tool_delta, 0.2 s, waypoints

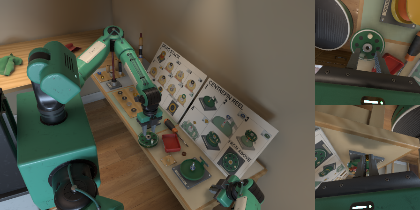R 283 900 589, -33 77 55, -62 27 -74, 8. L 14 881 879, 0 100 0, 85 0 53, 38. Base. Camera 949, 4 63 77, 100 -6 0

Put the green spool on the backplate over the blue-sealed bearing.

R500500499500500499492 L499500505 B500500500
